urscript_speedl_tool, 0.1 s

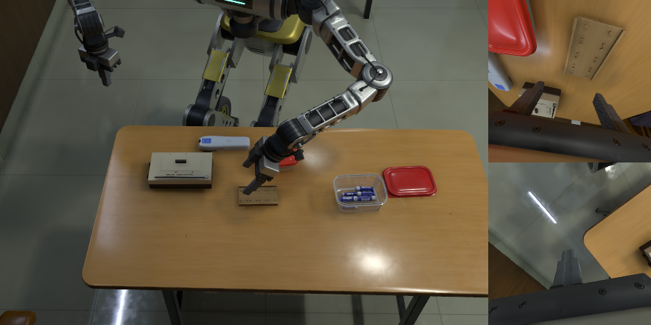R -429 1078 1211, 0 100 0, 89 0 -46, 0. L -5 1163 905, -53 85 0, 0 0 -100, 84. Base. Camera 1755, -1 77 64, 100 1 0

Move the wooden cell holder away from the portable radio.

speedl(in_tool([0.000, 0.000, 0.000, 0.00, 0.00, 0.00]), a=5) # right
rq_move(254) # right
speedl(in_tool([0.087, 0.042, -0.053, 0.00, -0.40, 0.02]), a=5) # left
rq_move(59) # left
set_base([0.000, 0.000, 0.00])
